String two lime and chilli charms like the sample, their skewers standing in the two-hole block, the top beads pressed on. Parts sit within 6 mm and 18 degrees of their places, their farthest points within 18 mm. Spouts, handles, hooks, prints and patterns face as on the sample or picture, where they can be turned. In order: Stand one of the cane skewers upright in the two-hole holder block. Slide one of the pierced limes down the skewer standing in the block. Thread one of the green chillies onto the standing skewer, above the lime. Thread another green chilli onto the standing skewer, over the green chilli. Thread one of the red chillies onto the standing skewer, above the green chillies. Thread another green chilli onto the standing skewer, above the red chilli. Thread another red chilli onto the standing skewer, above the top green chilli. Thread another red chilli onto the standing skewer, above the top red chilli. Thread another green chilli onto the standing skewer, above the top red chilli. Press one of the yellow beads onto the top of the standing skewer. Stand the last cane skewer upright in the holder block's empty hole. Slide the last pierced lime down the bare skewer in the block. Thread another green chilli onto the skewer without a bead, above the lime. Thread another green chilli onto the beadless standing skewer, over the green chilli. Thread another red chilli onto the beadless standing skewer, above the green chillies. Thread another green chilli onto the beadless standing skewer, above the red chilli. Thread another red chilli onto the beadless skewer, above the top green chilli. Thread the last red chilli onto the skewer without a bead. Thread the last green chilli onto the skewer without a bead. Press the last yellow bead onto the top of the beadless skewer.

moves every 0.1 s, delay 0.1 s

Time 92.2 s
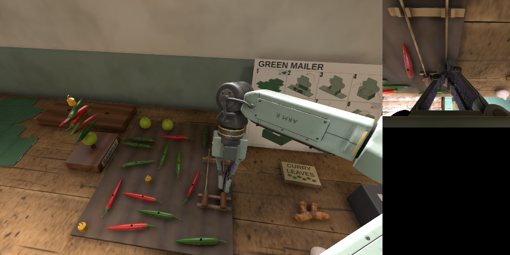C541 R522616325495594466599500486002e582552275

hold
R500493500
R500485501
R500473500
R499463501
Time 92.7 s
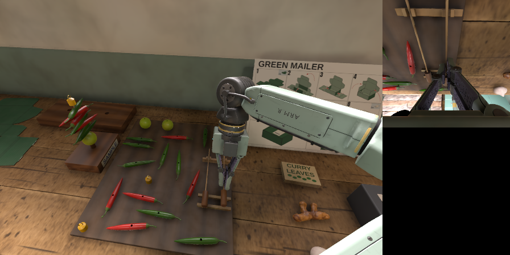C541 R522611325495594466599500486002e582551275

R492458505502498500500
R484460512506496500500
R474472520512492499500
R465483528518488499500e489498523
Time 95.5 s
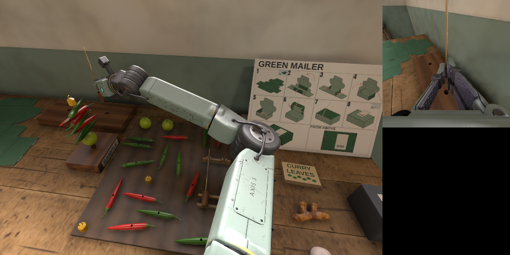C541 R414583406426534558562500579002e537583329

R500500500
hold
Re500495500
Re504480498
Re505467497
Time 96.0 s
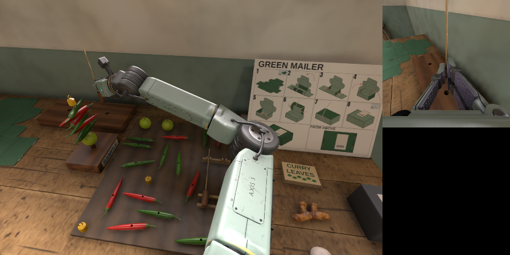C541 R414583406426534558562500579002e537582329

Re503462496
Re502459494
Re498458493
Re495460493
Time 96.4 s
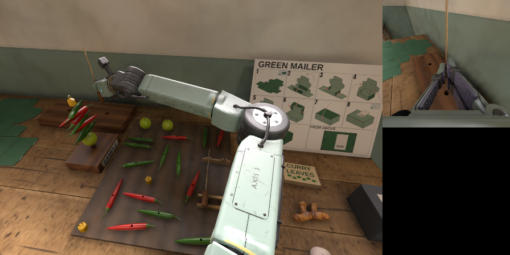C541 R413583406426534558562500579002e538567327

Re494465493
R500500500e491467493
Re492473493
Re494484496
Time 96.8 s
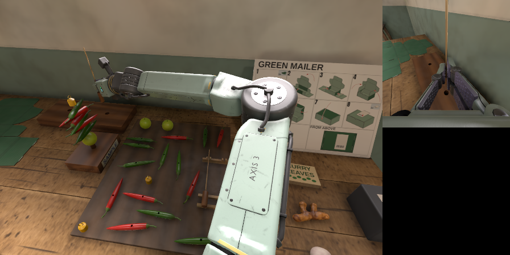C541 R414583406426534558562500579002e536551324

hold
hold
R500508500501500500500
R500516500
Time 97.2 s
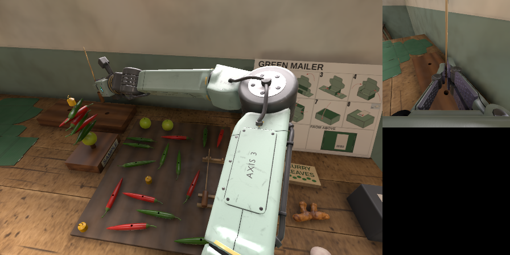C541 R414583406426534558562500579002e534547323

R501522501e506527507
R501525501e505526506
R501522500e503522505
R500516500
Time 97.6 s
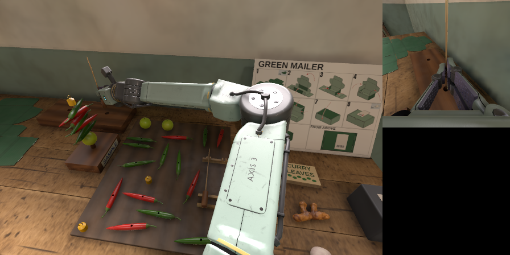C541 R414592406426534558562499579002e537558326

R500510500
R500507500
R500506500
R500506500
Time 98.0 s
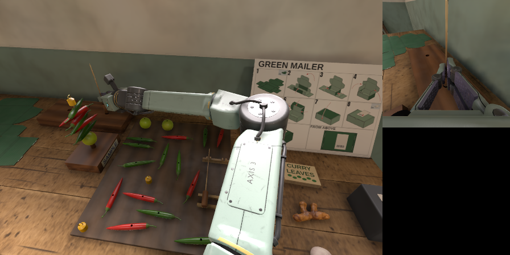C541 R414597406426534558562499579002e537563327

R500508500
R500510500
R500510500
R500508500
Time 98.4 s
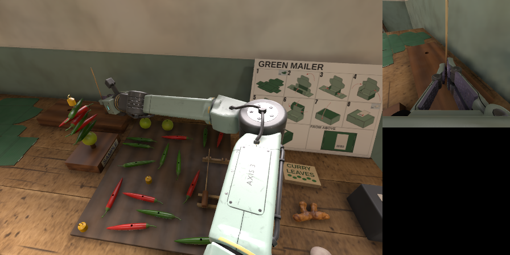C541 R414601406426534558562499579002e538567327

R500507500
R500505500
hold
hold
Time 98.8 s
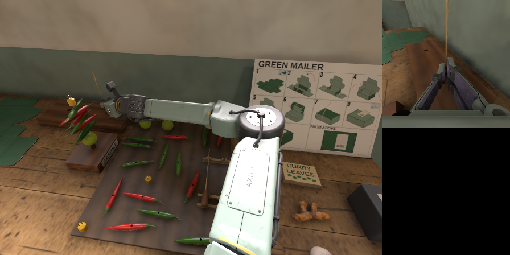C541 R414604406426534558562499579002e538571328

R500501500500500500515
hold
hold
hold
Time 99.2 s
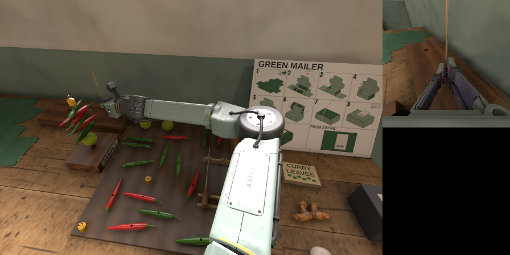C541 R414604406426534558562500579008e538571328

hold
hold
R501499499
R504498496
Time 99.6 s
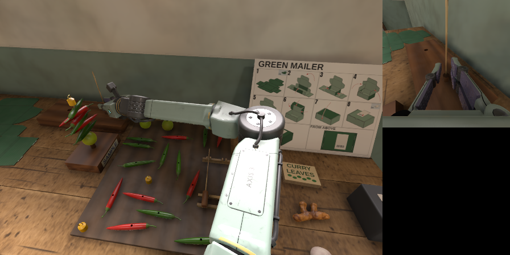C541 R414604406426534558562499579021e538571328

R509495493
R518491488e518490490
R524488484500501499500e522483486
R525487485497506497500e519479486
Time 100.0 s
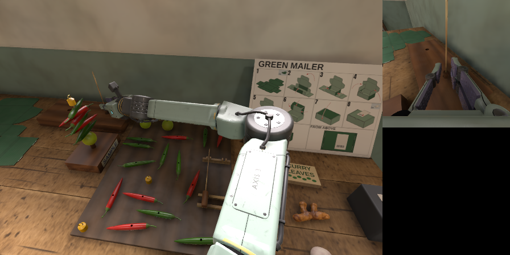C541 R418602403426534558562499579021e543569325

R523488489494511495500
R523489493491516492500
R523490495489519490531
R521491495488521491500e489472497
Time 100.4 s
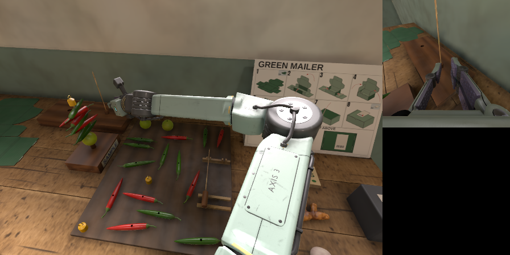C541 R429597398439544566573500568021e548559320

R520493495488521492500e488490503
R521496496486522492500e485497507
R521498495486521493500e485500508
R522504493490514495500e496507505
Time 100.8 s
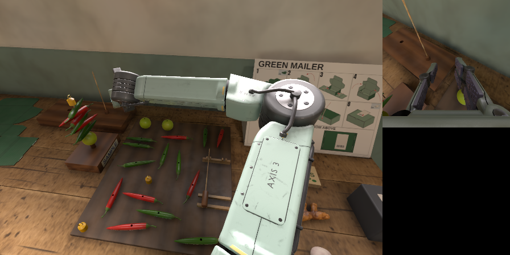C541 R439594396467562571591501542044e543552320

R525510492494509497500e510508498
R526518492
R525522491
R518518493
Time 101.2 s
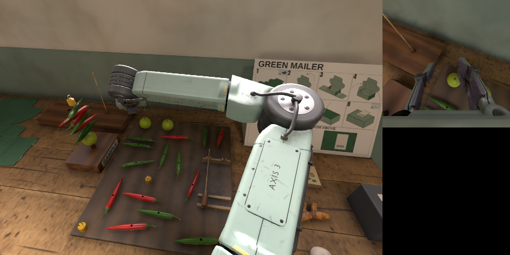C541 R449598392481571568596500528052e546555320

R510513496
R504506499
hold
hold
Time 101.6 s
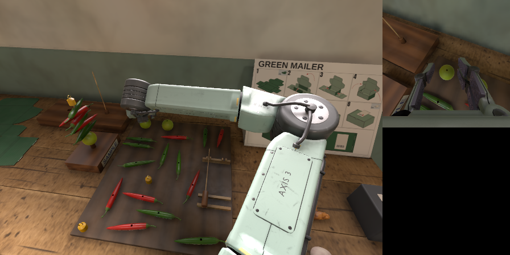C541 R455604391481570568596500528052e551558317

hold
R500506501
R501513501499501500500
R501520501
R500523501
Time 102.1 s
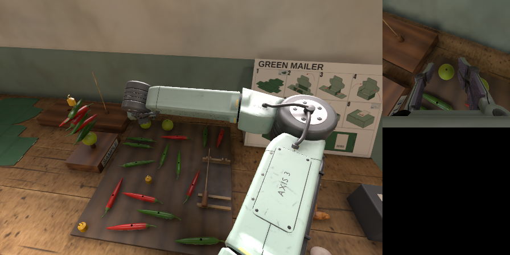C541 R455606391481571568596500527052e551559318

R499520500
R499513500
R500506500
hold
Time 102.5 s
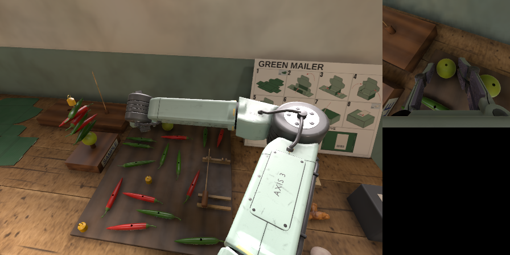C541 R455614391481571568596500527052e551563319

hold
R500500500500500500483
hold
hold
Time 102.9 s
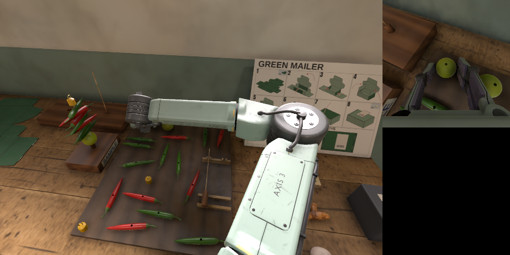C541 R455615391481571568596500527048e551564319

hold
hold
hold
hold
hold
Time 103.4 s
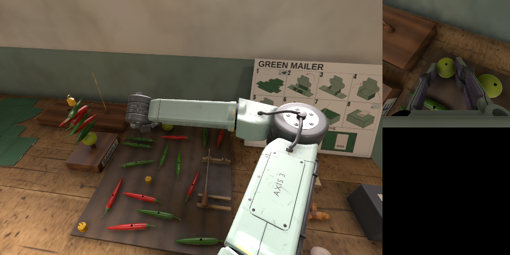C541 R455615391481571568596500527038e551564319

R500494500
R500486500
R499473500
R497462501500499500500
R491454504500495500500
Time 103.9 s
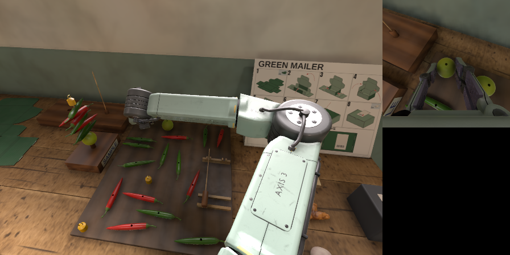C541 R455609391481571568596500527038e551561319

R484450507500490500500e493479498
R475450510500485500500
R470452512501482501500
R468454513501481501500
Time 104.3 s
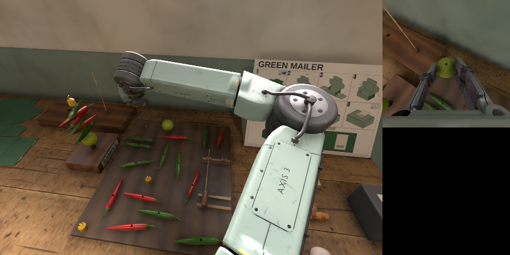C541 R448588394472572564592500540038e547553318

R468454514501480501500
R466455514501480500500
R466460514501481500500
R464470514501484500500
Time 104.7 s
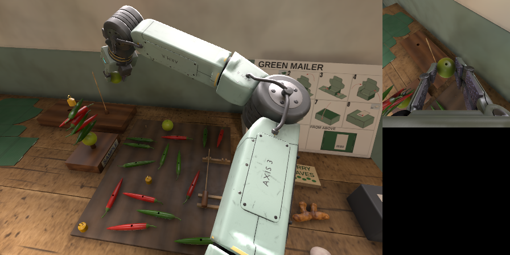C541 R433568400454571553576501565038e536551324

R462479516501487501500
R463492516501493501500
R466501515
R475505511
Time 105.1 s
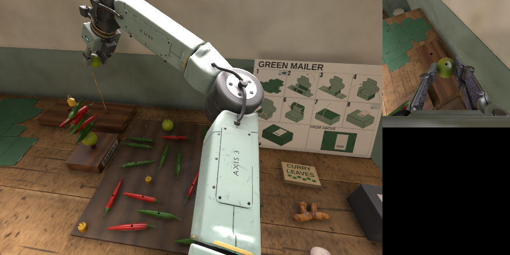C541 R417558406444571543561501579038e517550329

R485506507
R494504504
hold
hold
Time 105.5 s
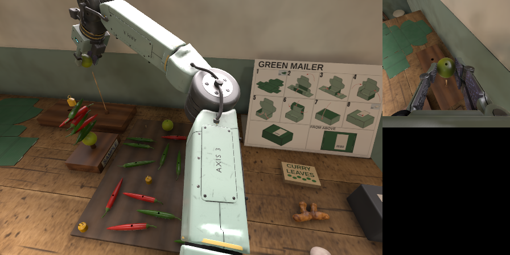C541 R409560410444570543562501579038e509551331

hold
R503500498500500499500
R507501495500500498500
R509501493
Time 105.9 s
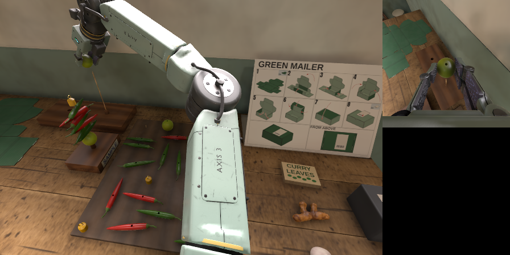C541 R410560409445571544562500579038e510551330

R509501493499500499500
R506502495
R504503497
R502504499
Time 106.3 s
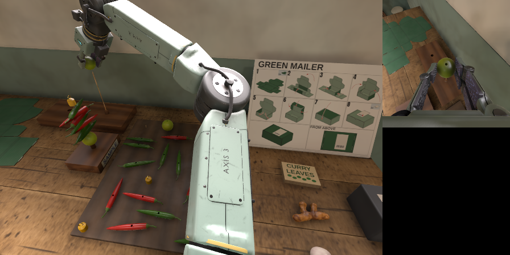C541 R413561406446572543562500579038e514551330

R501504500
R500505500
R500507500
R500510500
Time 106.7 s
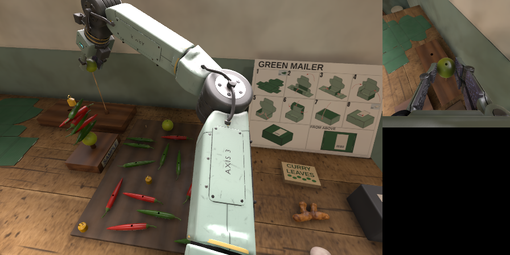C541 R414563406445572543562500579038e515551330

R500514500
R500520500500500500500
R500526501
R500531501
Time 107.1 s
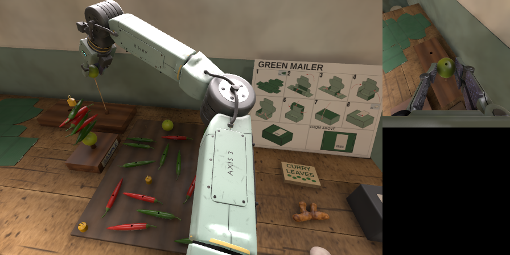C541 R414569406445571544562499579038e517554331

R500534501
R500537500
R500537500
R500537500
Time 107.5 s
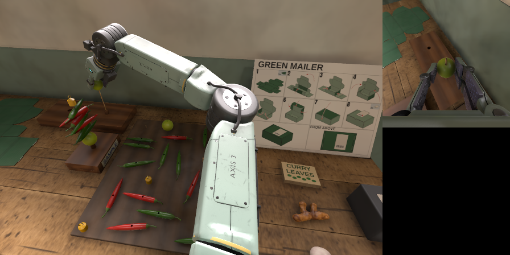C541 R414582406445571544562499579038e520560332

R500537501
R500535501
R500532500
R500529500
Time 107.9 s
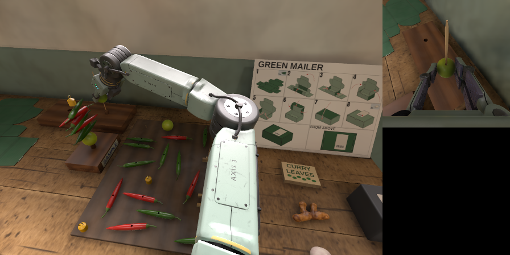C541 R414596406445571544562499579038e523566332

R500523500
R500517500
R500511500
R500507500
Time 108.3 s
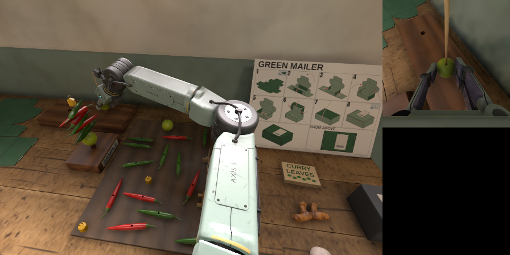C541 R414603406445571544562500579038e524571333

hold
hold
R500503500500500499514
hold
hold
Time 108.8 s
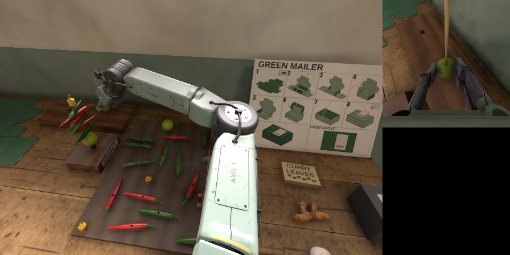C541 R414604406445571544562499579039e524571333

hold
hold
hold
R500499499
R504496497
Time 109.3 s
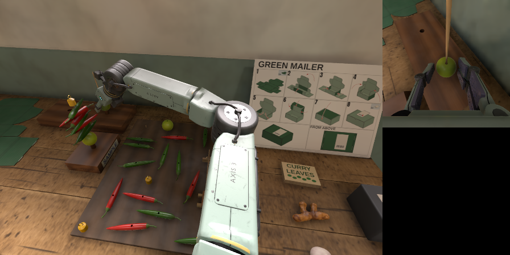C541 R414605406446572544562499579052e524571333

R509491493
R518483487e519496494
R527477482499501500500e527491490
R535479482497505498500
